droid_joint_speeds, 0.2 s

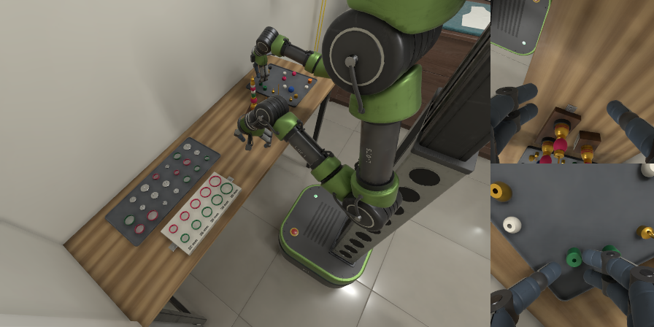R joints 0 13 87 -20 -64 -149, 613 -254 867, 1 0 -100, -88 48 -1, 22, tips 0 -20 146, 12 18 147, -12 19 147. L joints -13 -25 135 -12 -69 -140, 376 144 936, 10 -25 -96, 93 37 0, 71, tips 0 45 145, 12 -43 146, -12 -43 147. Torso joints 683. Base. Camera 29 603 1629, 38 -42 -82, -82 -57 -8

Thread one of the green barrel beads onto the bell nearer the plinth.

[-0.02, 0.02, -0.19, -0.06, 0.11, 0.06, 0.82, 0.000, 0.000, 0.000, 0.000, 0.000, 0.000, 0.000, 0.000, 0.000, 0.00, 0.00, 0.00, 0.00, 0.00, 0.00, 0.43, 0.000, 0.000, 0.000, 0.000, 0.000, 0.000, 0.000, 0.000, 0.000, 0.000, 0.000, 0.000, 0.00]
